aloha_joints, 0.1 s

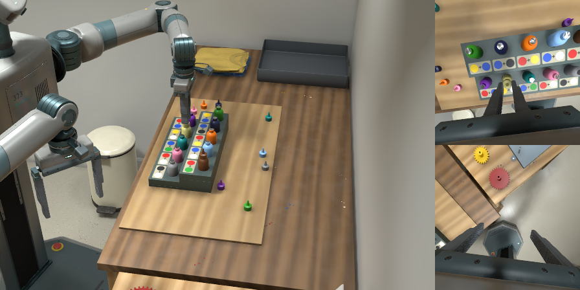R joints 104 56 -79 129 -70 102 -71, 440 -265 249, 0 0 -100, -54 -84 0, 128. L joints 82 74 -78 131 91 -95 71, 432 379 116, 0 0 -100, 24 -97 0, 22. Torso joints 643. Base. Camera 1209 -1159 1211, -32 75 -57, 92 40 0
[1.436, 1.290, -1.357, 2.292, 1.591, -1.657, 1.244, 0.17, 1.814, 0.974, -1.387, 2.254, -1.219, 1.776, -1.246, 1.00, 0.643, 0.000, 0.000, 0.000]

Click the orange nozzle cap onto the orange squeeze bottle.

[1.477, 1.325, -1.323, 2.273, 1.648, -1.704, 1.196, 0.17, 1.814, 0.974, -1.387, 2.255, -1.219, 1.775, -1.245, 1.00, 0.643, 0.000, 0.000, 0.000]
